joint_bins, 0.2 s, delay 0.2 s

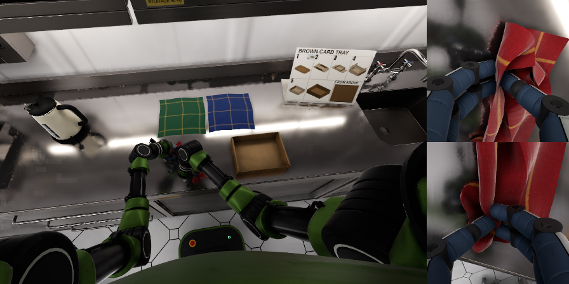R joints -35 9 78 25 -89 84, 429 37 25, 16 -20 -97, 62 -74 26, 0, tips 0 -11 143, 12 0 146, -12 1 146. L joints 2 2 80 53 -55 107, 546 135 24, 16 -20 -97, 62 -74 26, 0, tips 0 8 146, 12 -9 147, -12 -6 147. Torso joints 840. Base. Camera 98 -9 928, 48 -7 -88, -15 -99 0

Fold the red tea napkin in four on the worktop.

128 128 129 128 127 128 0 128 128 128 128 128 128 128 128 128 127 127 130 127 129 129 0 128 128 128 128 128 128 128 128 128 128 128 128 128
